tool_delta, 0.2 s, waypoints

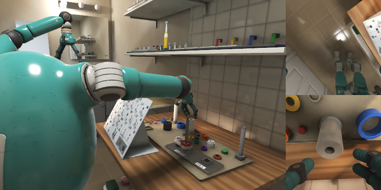R 304 347 1071, 35 93 15, -44 2 90, 54, tips 0 -36 145, 12 35 147, -12 35 147. L -441 22 1093, 0 100 0, 98 0 -19, 126, tips 0 75 145, 12 -74 147, -12 -74 147. Base. Camera 463, 0 21 98, 100 -1 0

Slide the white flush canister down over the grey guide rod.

R502498502500500500501t500500500i500500500m500500500 B500500500
